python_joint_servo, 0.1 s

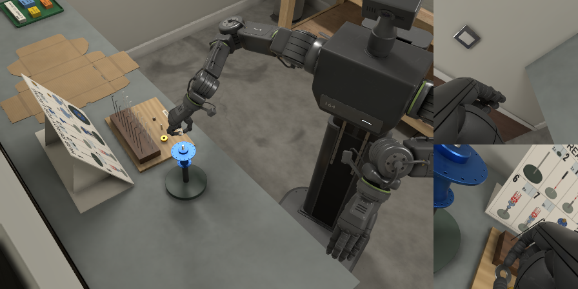R joints -45 66 37 129 39 -72 60, 378 -452 114, 0 0 -100, 84 -54 0, 8, tips 15 24 91, 15 52 92, 5 37 55, -9 35 48, -18 34 44. L joints 129 43 -113 107 84 -68 64, 546 158 346, 0 0 -100, -100 0 0, 81, tips 13 10 103, 18 -89 104, 3 -90 105, -11 -90 102, -24 -88 86. Torso joints 784. Base. Camera 1061 201 1155, -52 -39 -76, -60 80 0
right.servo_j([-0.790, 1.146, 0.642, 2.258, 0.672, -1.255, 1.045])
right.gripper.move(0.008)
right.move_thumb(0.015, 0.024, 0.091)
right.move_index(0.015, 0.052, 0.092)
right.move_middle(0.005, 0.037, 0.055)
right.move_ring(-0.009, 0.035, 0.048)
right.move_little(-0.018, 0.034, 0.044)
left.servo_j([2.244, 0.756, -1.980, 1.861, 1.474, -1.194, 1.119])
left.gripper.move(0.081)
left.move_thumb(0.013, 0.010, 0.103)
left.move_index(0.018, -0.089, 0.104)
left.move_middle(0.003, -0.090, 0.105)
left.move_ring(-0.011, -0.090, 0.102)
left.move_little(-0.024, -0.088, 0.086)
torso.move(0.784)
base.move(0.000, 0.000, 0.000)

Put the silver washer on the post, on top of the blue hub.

right.servo_j([-0.714, 1.286, 0.695, 2.274, 0.839, -1.321, 1.021])
right.gripper.move(0.000)
right.move_thumb(0.015, 0.028, 0.089)
right.move_index(0.015, 0.047, 0.090)
right.move_ring(-0.009, 0.036, 0.048)
